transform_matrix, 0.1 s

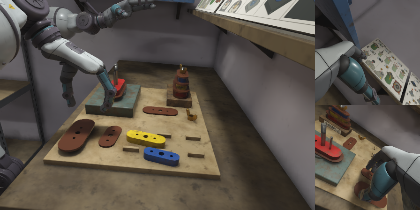R 459 -15 96, 2 2 -100, 100 -1 2, 72, tips 21 11 153, 30 104 155, 5 103 154. L 534 389 321, 73 -68 8, -62 -71 -34, 119, tips 21 13 152, 30 -130 154, 6 -130 154. Camera 651 -528 350, -1 90 -43, 100 5 7
right matrix: 0.009 1.000 0.021 0.459 1.000 -0.010 0.020 -0.015 0.020 0.021 -1.000 0.096; gripper: 0.072; thumb: 0.021 0.011 0.153; index: 0.030 0.104 0.155; middle: 0.005 0.103 0.154
left matrix: -0.291 -0.620 0.729 0.534 -0.201 -0.705 -0.680 0.389 0.935 -0.344 0.081 0.321; gripper: 0.119; thumb: 0.021 0.013 0.152; index: 0.030 -0.130 0.154; middle: 0.006 -0.130 0.154

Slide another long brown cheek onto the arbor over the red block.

right matrix: 0.015 1.000 0.026 0.448 1.000 -0.016 0.006 -0.059 0.007 0.026 -1.000 0.081; thumb: 0.021 0.012 0.153
left matrix: -0.292 -0.619 0.729 0.534 -0.201 -0.706 -0.679 0.388 0.935 -0.345 0.081 0.321
